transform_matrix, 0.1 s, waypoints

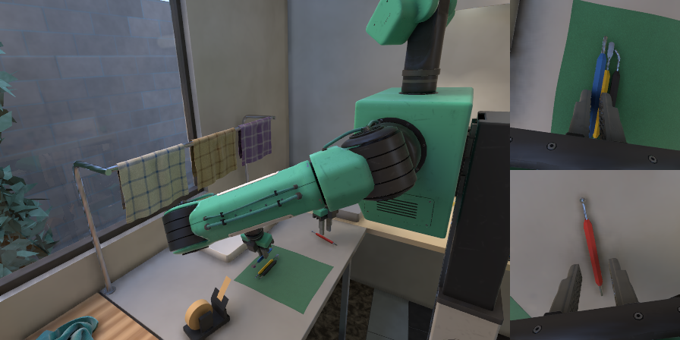R 367 -252 48, -1 -1 -100, -32 -95 1, 33. L 495 36 55, 1 -37 -93, -100 -2 0, 11. Base. Camera -40 773 730, 56 -75 -34, -81 -58 -5
right matrix: 0.949 -0.317 -0.010 0.367 -0.317 -0.949 -0.008 -0.252 -0.007 0.011 -1.000 0.048; gripper: 0.033
left matrix: 0.015 -1.000 0.006 0.495 -0.929 -0.016 -0.370 0.036 0.370 0.000 -0.929 0.055; gripper: 0.011
base: 0.000 0.000 0.000

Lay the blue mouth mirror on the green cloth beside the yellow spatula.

right matrix: 0.949 -0.316 -0.010 0.367 -0.317 -0.949 -0.008 -0.252 -0.007 0.010 -1.000 0.046
left matrix: 0.015 -1.000 0.006 0.495 -0.929 -0.016 -0.370 0.036 0.370 0.000 -0.929 0.053; gripper: 0.009
